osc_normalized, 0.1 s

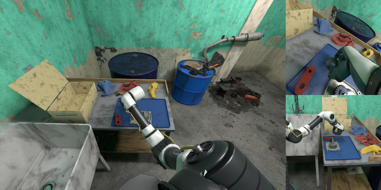R 567 -318 882, 13 23 -96, 87 -49 0, 13, tips 17 27 107, 17 65 109, 6 44 63, -10 42 57, -22 41 52. Base. Head -39 41. Camera 71 -56 1473, 57 -48 -67, -63 -78 2

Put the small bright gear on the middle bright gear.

[-0.127, -0.066, 0.037, 0.000, 0.000, 0.000, 1.00, 0.000, 0.000, 0.000, 0.000, 0.000, 0.000, 0.000, 0.000, 0.000, 0.000, 0.000, 0.000, 0.000, 0.000, 0.000, 0.000, 0.000, 0.000, 0.000, 0.000]
